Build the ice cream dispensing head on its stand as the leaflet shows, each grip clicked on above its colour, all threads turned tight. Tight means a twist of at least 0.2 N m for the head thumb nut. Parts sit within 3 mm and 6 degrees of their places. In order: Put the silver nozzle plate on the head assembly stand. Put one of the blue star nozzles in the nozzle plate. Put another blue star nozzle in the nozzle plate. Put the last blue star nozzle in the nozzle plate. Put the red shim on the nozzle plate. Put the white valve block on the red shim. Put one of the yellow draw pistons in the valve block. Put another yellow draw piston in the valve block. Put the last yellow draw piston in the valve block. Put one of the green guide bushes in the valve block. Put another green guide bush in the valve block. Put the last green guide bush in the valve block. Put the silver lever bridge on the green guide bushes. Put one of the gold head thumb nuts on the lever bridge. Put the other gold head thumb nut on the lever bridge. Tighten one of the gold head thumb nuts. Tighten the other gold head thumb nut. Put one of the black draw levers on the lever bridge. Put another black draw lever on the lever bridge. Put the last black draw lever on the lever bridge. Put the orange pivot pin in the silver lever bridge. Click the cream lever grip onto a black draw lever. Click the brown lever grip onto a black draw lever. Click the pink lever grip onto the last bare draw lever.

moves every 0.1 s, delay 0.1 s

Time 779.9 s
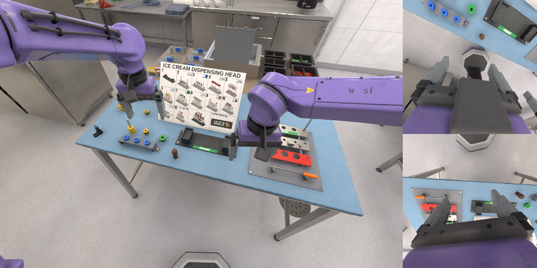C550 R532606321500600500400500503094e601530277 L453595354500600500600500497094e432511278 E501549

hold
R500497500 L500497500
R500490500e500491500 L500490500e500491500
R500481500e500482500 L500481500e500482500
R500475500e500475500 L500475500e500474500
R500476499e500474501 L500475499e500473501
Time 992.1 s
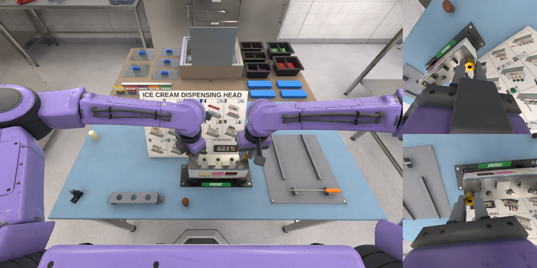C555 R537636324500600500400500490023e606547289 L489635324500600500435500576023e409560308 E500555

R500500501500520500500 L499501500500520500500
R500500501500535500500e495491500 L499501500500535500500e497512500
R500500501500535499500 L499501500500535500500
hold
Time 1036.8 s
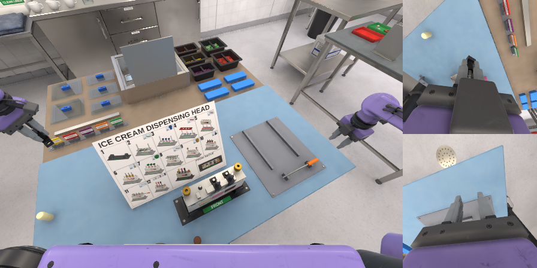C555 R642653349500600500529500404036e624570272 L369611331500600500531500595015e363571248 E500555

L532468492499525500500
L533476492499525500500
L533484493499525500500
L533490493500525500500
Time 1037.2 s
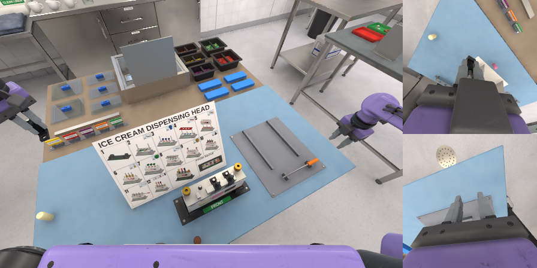C555 R642653349500600500529500404036e624570272 L379598328500600500556500583015e363567249 E500555

L532496493500525499500
L532499493500525499500
L532502493499525499500e500498505
L532502493499525500500
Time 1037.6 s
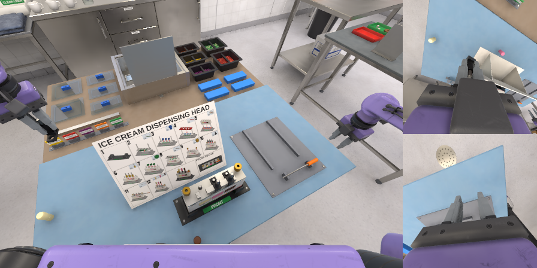C555 R642653349500600500529500404036e623570272 L390596326500600500577500563015e363565250 E500555

L532503492500524500500
L532503493500524500500
L532503492500524500500
L532503492500525500500
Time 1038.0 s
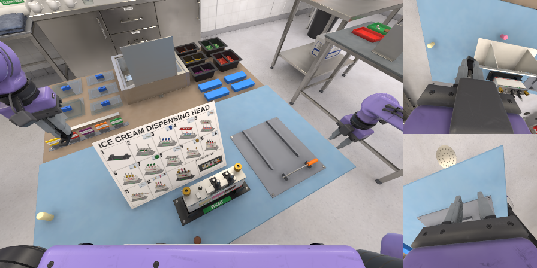C555 R642653349500600500529500404036e623570272 L401597323499600500592500539015e363564252 E500555

L531502493500525499500
L531503493500525499500
L532503493500524499500
L532503493500524500500
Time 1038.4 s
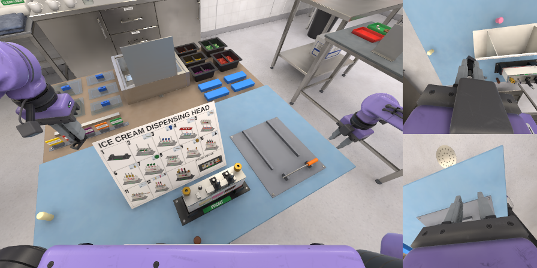C555 R642653349500600500529500404036e623570272 L411598321500600500599500511015e364561254 E500555

L532502493500524500500
L532502493500525500500
L532503492500525500500
L532503492500525500500
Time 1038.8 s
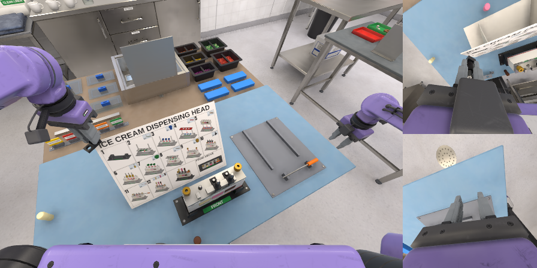C555 R642653349500600500529500404036e623570272 L422599319499600500599501483015e366557258 E500555

L532503492500524499500
L532502493500524499500
L532503493499524499500
L532502493500525500500
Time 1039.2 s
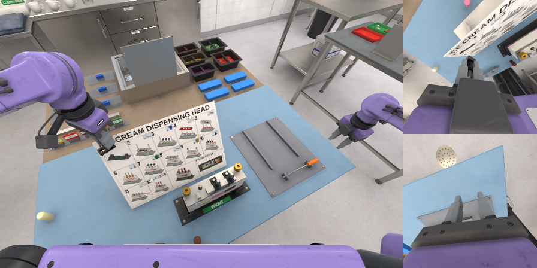C555 R642653349500600500529500404036e623570272 L433600316499600500590501456015e369552263 E500555

L531503493500525500500
L531502493500525500500
L531503492500525500500
L532503491500525499500
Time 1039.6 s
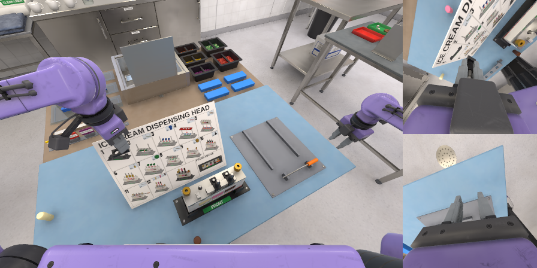C555 R642653349500600500529500404036e623570272 L443601314499600500573501432015e373547269 E500555

L532503491500524499500
L531502491500524499500
L531502490500524500500
L531503489500525500500
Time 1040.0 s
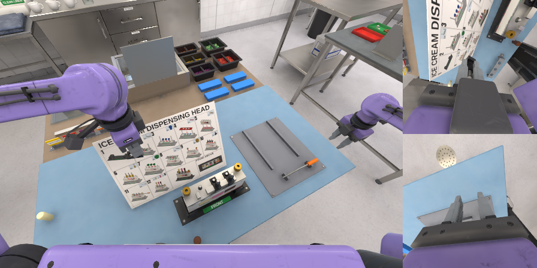C555 R642653349500600500529500404036e623570272 L454602311499600500551501414015e378543275 E500555

L531503489500525500500e519495522
L530503488500525500500e519497522
L530503488500524500500
L530503487499524499500
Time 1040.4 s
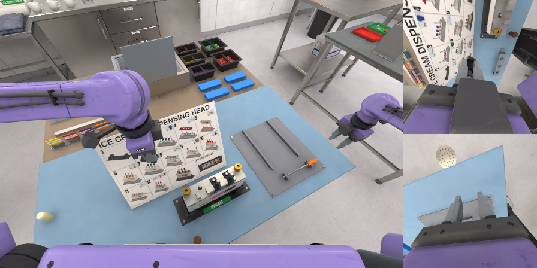C555 R642653349500600500529500404036e623570272 L464603307499600501524501403015e385540283 E500555

L530503487499524499500
L530502486500525499500
L529502486500525500500
L529502486500525500500e525501520
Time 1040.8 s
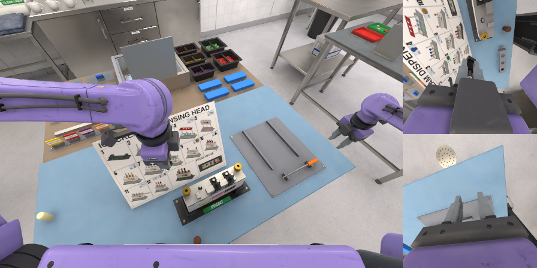C555 R642653349500600500529500404036e623570272 L474604303499600500496500400015e392539289 E500555

L529503486500524500500e526503520
L529503486500524500500e527505520
L529503486500524499500
L530505486500525499500
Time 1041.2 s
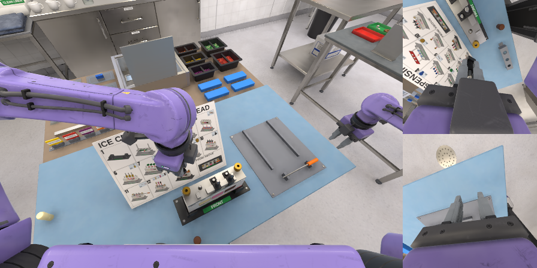C555 R642653349500600500529500404036e623570272 L484605298499600501468500405015e401539296 E500555

L530515486500525499500
L528527486500524500500
L522543489500519500500e529527523
L516553492500513500500e524533522
